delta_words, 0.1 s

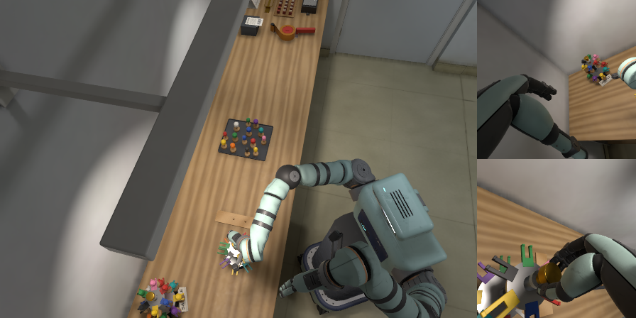R -83 1238 323, 0 100 1, -61 0 79, 30, tips 13 17 105, 18 60 105, 3 59 105. L 110 858 116, 0 100 0, 95 0 30, 81, tips 13 10 103, 18 -89 104, 3 -90 105. Base. Camera 1498, -5 87 49, 100 6 0

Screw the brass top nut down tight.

R up 1 away 1 tipnear 1 ccw 27 open 10t500494499i500505500m500506500 L away 2 B500500500
